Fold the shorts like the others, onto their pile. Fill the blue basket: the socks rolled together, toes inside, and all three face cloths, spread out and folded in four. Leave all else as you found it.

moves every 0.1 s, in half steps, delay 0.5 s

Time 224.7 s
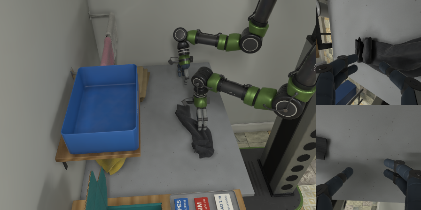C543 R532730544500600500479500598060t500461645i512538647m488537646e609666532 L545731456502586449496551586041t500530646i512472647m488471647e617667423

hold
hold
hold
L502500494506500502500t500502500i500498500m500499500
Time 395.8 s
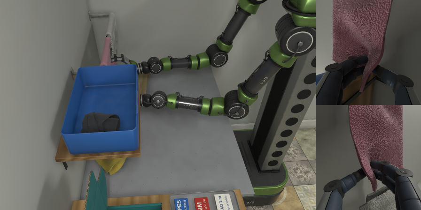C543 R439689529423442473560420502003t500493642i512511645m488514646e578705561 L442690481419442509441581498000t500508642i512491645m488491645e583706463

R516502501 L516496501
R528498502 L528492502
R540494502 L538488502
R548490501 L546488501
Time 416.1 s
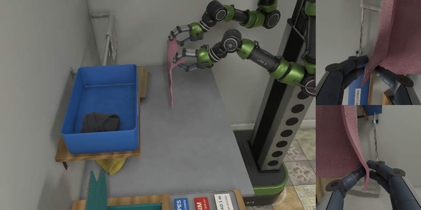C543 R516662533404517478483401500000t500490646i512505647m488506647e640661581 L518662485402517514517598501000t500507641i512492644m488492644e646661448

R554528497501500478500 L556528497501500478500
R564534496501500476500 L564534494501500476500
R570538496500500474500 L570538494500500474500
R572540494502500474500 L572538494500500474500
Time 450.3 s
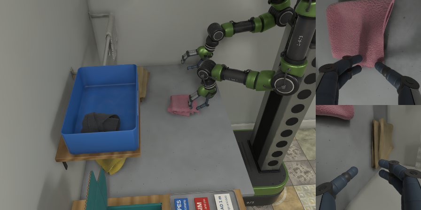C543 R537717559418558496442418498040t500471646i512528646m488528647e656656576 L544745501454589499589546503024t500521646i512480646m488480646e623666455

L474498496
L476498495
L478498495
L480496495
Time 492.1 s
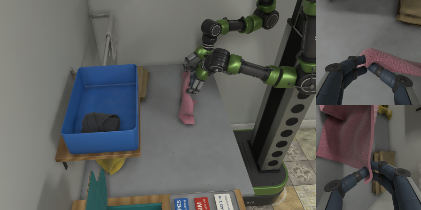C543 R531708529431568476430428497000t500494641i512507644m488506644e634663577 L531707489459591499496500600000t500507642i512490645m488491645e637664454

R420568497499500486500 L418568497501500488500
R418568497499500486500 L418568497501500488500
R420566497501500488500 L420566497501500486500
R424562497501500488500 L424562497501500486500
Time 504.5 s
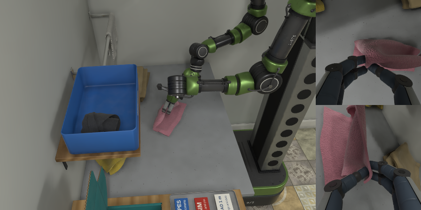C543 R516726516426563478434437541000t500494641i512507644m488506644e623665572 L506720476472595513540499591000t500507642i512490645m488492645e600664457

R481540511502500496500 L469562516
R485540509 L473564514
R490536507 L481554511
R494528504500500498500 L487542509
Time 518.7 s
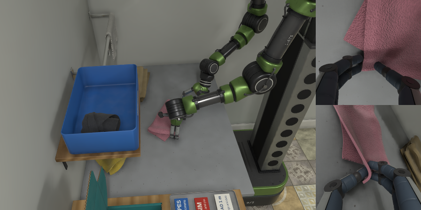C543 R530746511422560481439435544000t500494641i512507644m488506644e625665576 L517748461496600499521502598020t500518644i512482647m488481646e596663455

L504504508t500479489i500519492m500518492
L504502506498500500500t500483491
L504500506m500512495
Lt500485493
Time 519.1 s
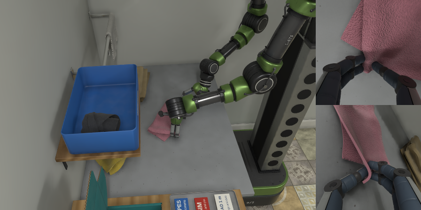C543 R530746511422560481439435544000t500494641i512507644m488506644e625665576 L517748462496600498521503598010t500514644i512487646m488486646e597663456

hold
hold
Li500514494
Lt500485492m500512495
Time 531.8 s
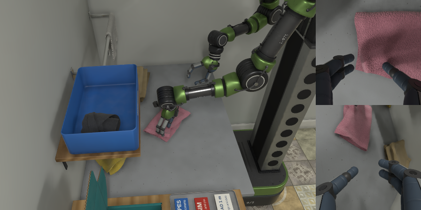C543 R543718532427566481432430520040t500471646i512528647m488528647e648658586 L504743462480597489552520583055t500537645i512465646m488464647e588661457

R503494520 L494474504
hold
hold
L500496500
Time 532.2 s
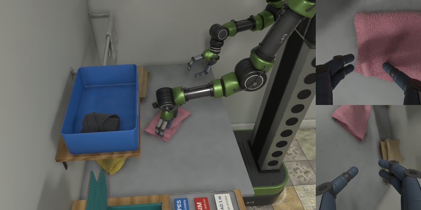C543 R545715542425563480434426510040t500471646i512528647m488528647e656655582 L503743462480597489552520583055t500537645i512465646m488464647e588661457

hold
hold
L498502500504496498500t500498500i500501500m500502500
L492506498512494495500t500495500i500504500m500504500
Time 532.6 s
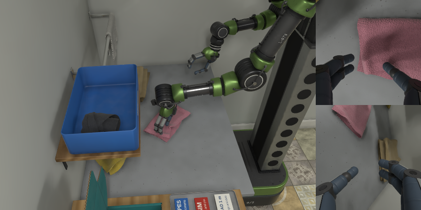C543 R545715545425562479435424506040t500471646i512528647m488528647e658654581 L502740463480597489553520583056t500537645i512465646m488464647e588661457

L482510497518492493500t500498500i500501500m500502500
L474516498523490491500t500494499i500505499m500505499
L470518498525490490500t500498500i500501500m500502500
L470520498525488490500t500495499i500504499m500504499
L476516497523490491500t500499500i500501500m500501500
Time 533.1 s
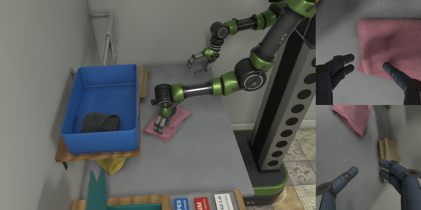C543 R545715545425562479435424506040t500471646i512528647m488528647e658654581 L502740463481598490552518584053t500536645i512465647m488466647e586660457

L482512499521490491500t500501500m500500501
Lt500502501i500500501m500499501
Lm500499500
L500498500
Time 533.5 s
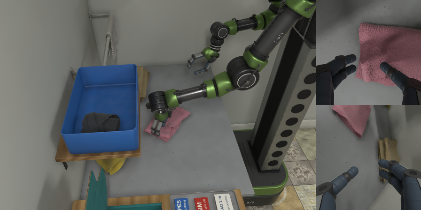C543 R545715545425562479435424506040t500471646i512528647m488528647e658654581 L497743463487599503547504588045t500531645i512468646m488469646e576656454

hold
hold
hold
L502506498
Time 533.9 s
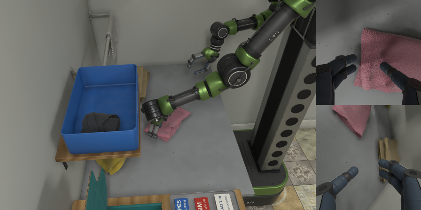C543 R545715545425562479435424506040t500471646i512528647m488528647e658654581 L494745463490599511544494590046t500532645i512469647m488469647e568651451

L502514496
L502518498
L502518500
L502512502
L502506504
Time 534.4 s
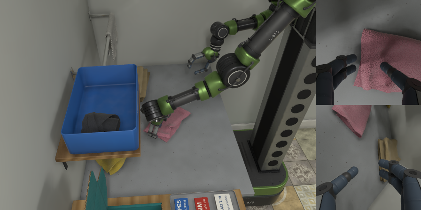C543 R545715545425562479435424506040t500471646i512528647m488528647e658654581 L494745463491599511543494590046t500532646i512469647m488469646e568651451

Lt500496499i500503499m500503500
L504502506502500500500t500491498i500507498m500507499
L504502508t500484496i500513497m500513498
L506502508t500483495i500513497m500514497
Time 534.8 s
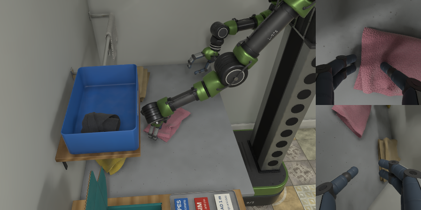C543 R545715545425562479435424506040t500471646i512528647m488528647e658654581 L494748462491599511543494590046t500532646i512469647m488469646e565649451

L506502508502500500500t500479493i500517496m500517496
L506500506502500500500i500513497m500514497
L504498506t500492498m500509498
L504498506502500500500t500498501i500504500m500504500
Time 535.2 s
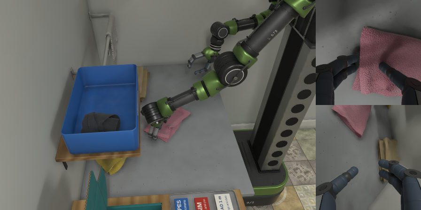C543 R545715545425562479435424506040t500471646i512528647m488528647e658654581 L494748463491599512543493590033t500525644i512476645m488474645e565649451

L504500506504500498500t500500502i500501501m500500501
L504500506i500502501m500501501
L504500506504500498500t500499501
L506502508t500497500i500504500m500503500
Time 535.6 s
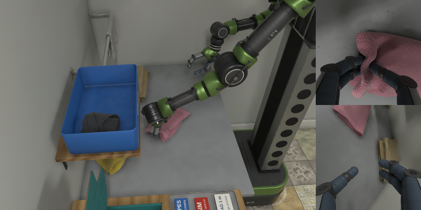C543 R545715545425562479435424506040t500471646i512528647m488528647e658654581 L495748464491599513543492590005t500510640i512488643m488488643e566649451

L506502508504500498500t500494498i500506498m500505499
L506502508504500498500t500491497i500508497m500508498
L506500506506500498500t500489495i500511496m500510497
L506500506506500498500t500487494i500512496m500512496
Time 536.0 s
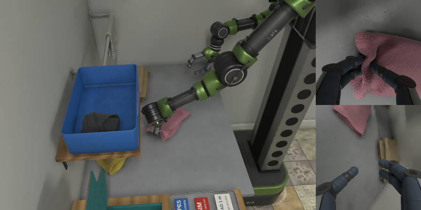C543 R545715545425562479435424506040t500471646i512528647m488528647e658654581 L495748465492599514543491590006t500511642i512488644m488488644e565649451

L506500506506500498500t500485493i500513495m500513495
L504500504506500498500i500513495m500513495
Lt500484492m500513495
Li500513495
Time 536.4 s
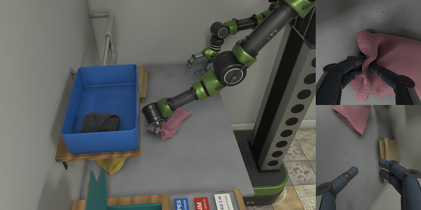C543 R545715545425562479435424506040t500471646i512528647m488528647e658654581 L496748466493598516543488589003t500509642i512489644m488489644e564648451

hold
hold
L504502502i500514494
hold
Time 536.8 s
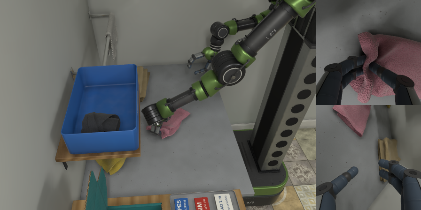C543 R545715545425562479435424506040t500471646i512528647m488528647e658654581 L496748467494598519543485589002t500509642i512490644m488490644e563647450

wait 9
L504496504498502500500
L506490506496502502500
L509480509494502502500
L511470513492502504500m500513494
L511464515490502505500
L513464517490502507500t500484492
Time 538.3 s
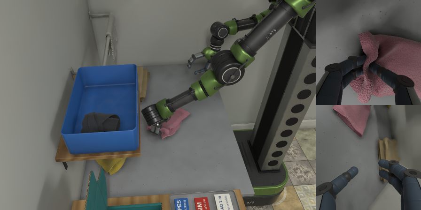C543 R545715545425562479435424506040t500471646i512528647m488528647e658654581 L496748467494598520543485589002t500509642i512491644m488490644e562647450

L515470519488504507500
L517474523486504507500
L520476527483506509500
L522478531483506509500
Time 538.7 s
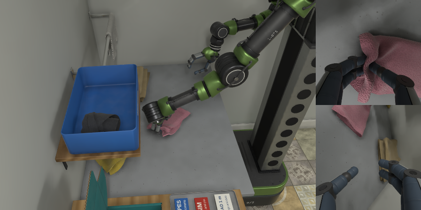C543 R545715545425562479435424506040t500471646i512528647m488528647e658654581 L497745468493598516544488589001t500509642i512491644m488490644e571653453

L524480533481506511500
L526484534481506511500
L528488538481508511500m500513495
L529490540479510513500
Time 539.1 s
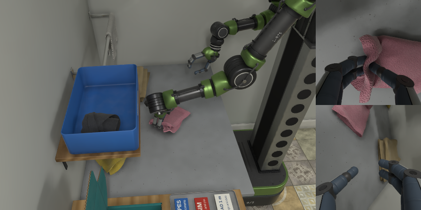C543 R545715545425562479435424506040t500471646i512528647m488528647e658654581 L499740471490599510546496589001t500509642i512491644m488491644e579657456

L526494538479510513500
L524496533481508513500t500484492
L515496521487506509500
hold
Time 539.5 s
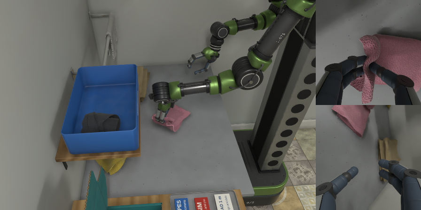C543 R545715545425562479435424506040t500471646i512528647m488528647e658654581 L503737476484599499549509587001t500508642i512490645m488491644e588661459

L504498504m500513494
hold
hold
hold
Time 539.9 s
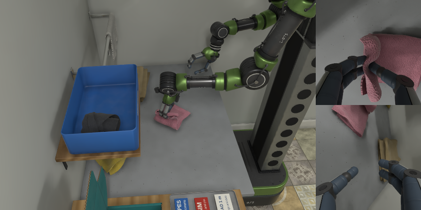C543 R545715545425562479435424506040t500471646i512528647m488528647e658654581 L506736482477597489552522582001t500508642i512490645m488491644e595663462

L506502508494502504500
L513504515489504509500
L522508527481506513500
L526510538477508517500
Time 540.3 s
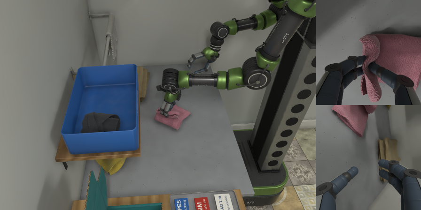C543 R545715545425562479435424506040t500471646i512528647m488528647e658654581 L507736483475596488553524581001t500508642i512490645m488491644e595663462

L533514544475510518500
L533514546475510520500
L533516546475508518500
L533518544477508517500
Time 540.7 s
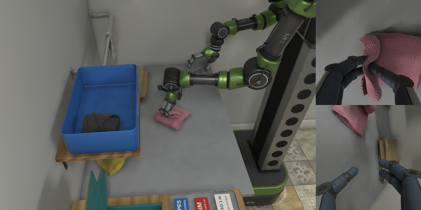C543 R545715545425562479435424506040t500471646i512528647m488528647e658654581 L508737485472594483553530579001t500508642i512490645m488491644e598663462

L531520544479508517500
L531520542479508517500
L526516536481506517500
L522512529485506515500
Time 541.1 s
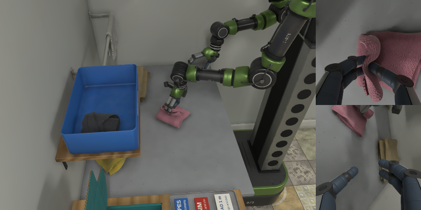C543 R545715545425562479435424506040t500471646i512528647m488528647e658654581 L513739491462588472553546571000t500508642i512490645m488491644e604664464

hold
L506504508494502504500
hold
Li500515493
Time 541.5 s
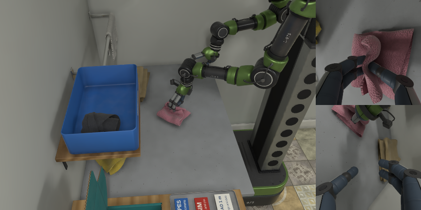C543 R545715545425562479435424506040t500471646i512528647m488528647e658654581 L517742498452580463551559562000t500508642i512490645m488491645e606665465

hold
hold
hold
hold
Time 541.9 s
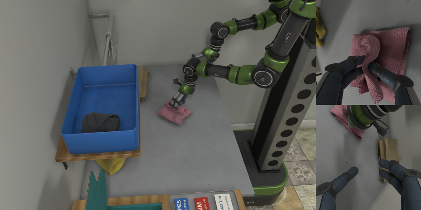C543 R545715545425562479435424506040t500471646i512528647m488528647e658654581 L519743500448576460549564559000t500508642i512490645m488491645e607665466

L502500498
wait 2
R500498502 L504504502
R498498504502500502500 L506506504t500486493i500514494
R496496506502502504500 L506504506t500487494i500513495m500511495
R493494510 Lt500488495i500512495m500510496
R491494515502502504500 Lt500492497i500509496m500507497
R487492519504502504500 Lt500503501i500500499m500499500
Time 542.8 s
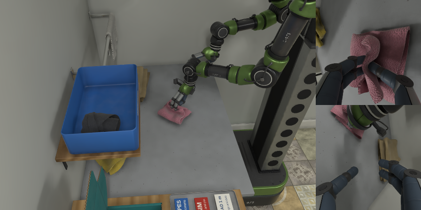C543 R545715545425562479435424506040t500471646i512528647m488528647e658654581 L519743500449576460549564559000t500508642i512490645m488491645e607665466

R483490521504502504500 L502498500t500509503i500494501m500493502
R481490523504502504500 Lt500511503i500492501m500492501
R482490525504502504500 Lt500513503i500490502m500490502
R482490525504502504500 L502498500t500507501i500494501m500494501
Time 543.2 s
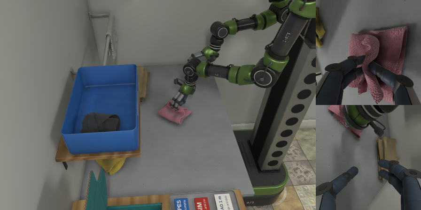C543 R544714546423561481437423506040t500471646i512528647m488528647e658654580 L519744501449576460549564559001t500508642i512490645m488490645e607665466

R482488525504504504500 L504496504502500500500m500497500
R482488525504504504500 L506496508502498498500m500499500
R482490525504502504500 L511496515504498498500t500501500
R483492523504502504500 L515496521504498498500t500502500i500499500m500499500
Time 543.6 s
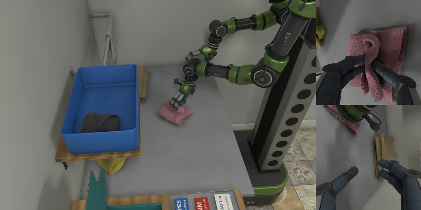C543 R541713550422560483438421505040t500471646i512528647m488528647e657655577 L519744501449576460549564559019t500519645i512482646m488483646e607665466

R485492519502502504500 L520496527506498496500
R489494517502502504500 L522498531506496496500i500499500m500498500
R491494513502502504500 L524496533506496496500m500499500
R495496508502502504500 L524494535506496496500t500502500i500497500m500497500
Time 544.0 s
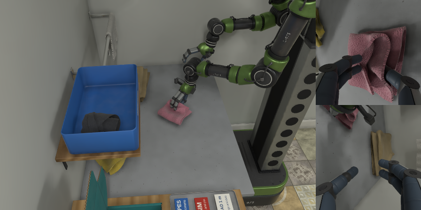C543 R537711554421559485440420504040t500471646i512528647m488528647e656656573 L520743502449577461549563560025t500522645i512480647m488480647e607665466

L526488538510496493500
R500498502 L527480540513494489500t500504500i500496500m500496500
L526470538517494487500
L522462531521494485500t500504500i500497500m500497500
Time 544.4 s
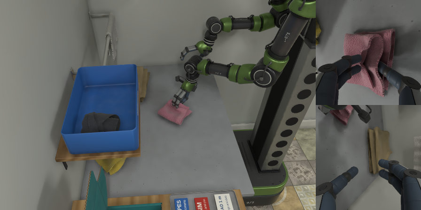C543 R535710557419558487442419504040t500471646i512528647m488528647e655656571 L523743507452579462550560562027t500523645i512479647m488478647e607665467

L511454511527494480500t500503500i500497500m500497500
L497448490531496478500t500503500i500496500m500496500
L487448477531496478500
L482452469527498482500t500503500i500497500m500497500
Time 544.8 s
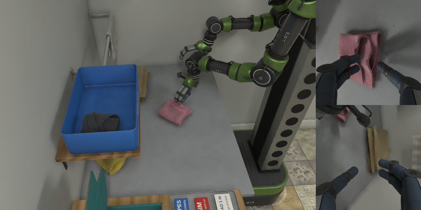C543 R534710558419557487442418503040t500471646i512528647m488528647e655656571 L527741513457583466551554567034t500526645i512475647m488475647e607665467

L480456469523498485500
L480458467521498485500t500504500i500497500m500497500
L473452460525498482500i500497500m500497500
L469444452531498478500t500503500i500496500m500496500
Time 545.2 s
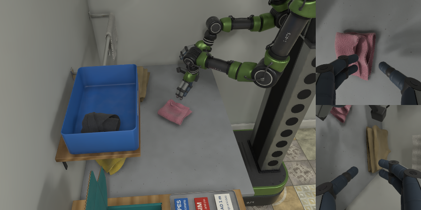C543 R534710558419557487442418503040t500471646i512528647m488528647e655656571 L528733514467592478554537576042t500530646i512471647m488471647e608665465

L469448452531498478500t500504500i500496500m500496500
L473456460529498480500
L484474473519498487500
hold
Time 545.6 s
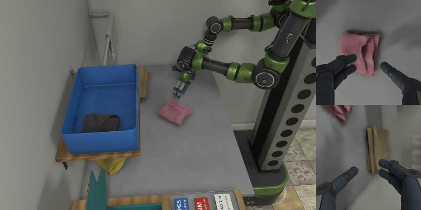C543 R534710558419557487442418503040t500471646i512528647m488528647e655656571 L525726509476597491556521580048t500533646i512468647m488468647e606665464

hold
hold
hold
hold
